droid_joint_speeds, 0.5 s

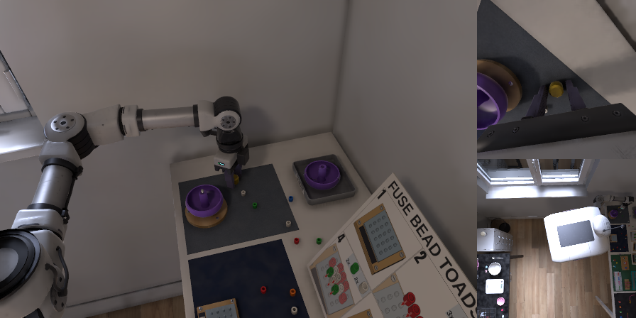R joints -77 100 93 93 80 87 31, 709 272 14, -1 0 -100, 73 68 -1, 36. Torso joints 517. Base. Camera 501 -424 764, 23 69 -68, 92 -38 -8

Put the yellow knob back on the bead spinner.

[0.00, 0.05, -0.05, -0.01, -0.06, 0.05, -0.02, 0.84, 0.000, 0.000, 0.000, 0.000]
